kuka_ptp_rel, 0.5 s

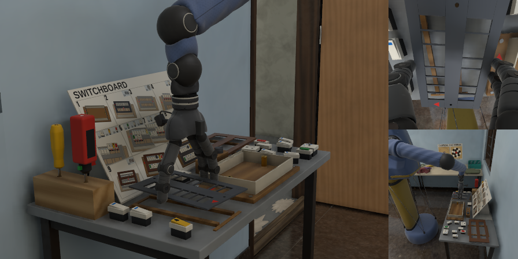R joints 80 20 -111 95 -67 -12 -95, 697 -21 62, 0 0 -100, -20 -98 0, 147, tips 0 -86 178, 15 84 179, -15 84 179. Torso joints 815. Camera 136 995 467, 46 -86 -23, -88 -47 -2

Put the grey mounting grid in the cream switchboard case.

PTP_REL {A1 -0.08, A2 10.95, A3 3.13, A4 7.84, A5 -2.83, A6 -1.71, A7 29.15}
GRIP(132.0)
